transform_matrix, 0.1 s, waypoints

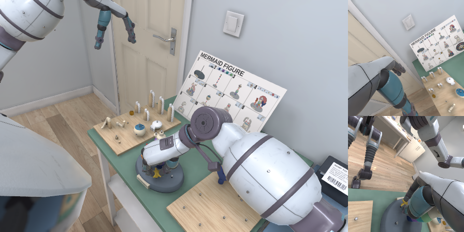R 516 155 70, 8 21 -98, -80 60 6, 3, tips 21 41 153, 24 73 155, 9 56 78. L 636 562 330, 0 0 -100, -100 0 0, 119, tips 21 14 152, 30 -130 154, 6 -130 154. Camera 239 -167 609, 57 56 -60, 74 -67 8
right matrix: -0.592 -0.802 0.083 0.516 -0.777 0.595 0.206 0.155 -0.215 0.057 -0.975 0.070; gripper: 0.003; thumb: 0.021 0.041 0.153; index: 0.024 0.073 0.155; middle: 0.009 0.056 0.078
left matrix: 0.000 -1.000 0.000 0.636 -1.000 0.000 0.000 0.562 0.000 0.000 -1.000 0.330; gripper: 0.119; thumb: 0.021 0.014 0.152; index: 0.030 -0.130 0.154; middle: 0.006 -0.130 0.154

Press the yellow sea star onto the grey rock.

right matrix: -0.579 -0.811 0.081 0.516 -0.786 0.582 0.208 0.155 -0.216 0.057 -0.975 0.066; gripper: 0.000; thumb: 0.024 0.056 0.149; index: 0.026 0.058 0.150
left matrix: 0.001 -1.000 -0.001 0.636 -1.000 -0.001 0.000 0.562 0.000 0.001 -1.000 0.330
